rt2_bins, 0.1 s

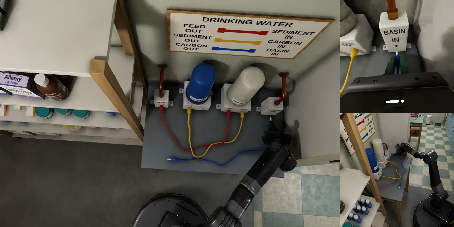R 786 -103 46, 71 34 -62, 42 -91 -1, 14. Base. Camera 339 200 1295, 20 11 -97, 48 -87 0

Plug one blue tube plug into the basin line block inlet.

0 134 131 128 128 128 128 255 128 128 128
